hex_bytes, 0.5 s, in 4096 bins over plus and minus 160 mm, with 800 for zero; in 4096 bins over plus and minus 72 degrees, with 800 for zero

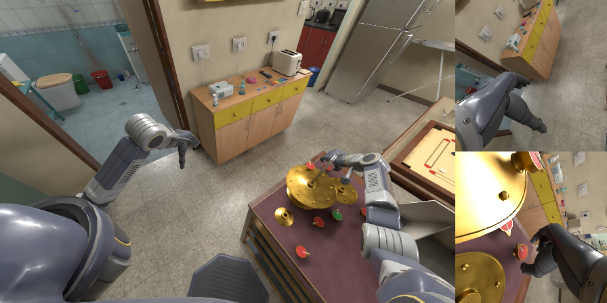R 529 649 461, 34 90 26, -61 0 79, 34, tips 15 13 124, 15 80 125, 6 44 74, -10 40 66, -21 39 60. L -152 448 372, 0 100 0, -21 0 -98, 96, tips 15 12 123, 21 -106 124, 4 -106 125, -13 -107 122, -28 -104 102. Base. Head 12 49. Camera 1529, 0 76 65, 100 0 0

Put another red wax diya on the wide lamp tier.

8708078CD800800800A5B800800800800800800800800800800800800800800800800800800800800800000800800800800800800800800800800800800800800800800800800800800
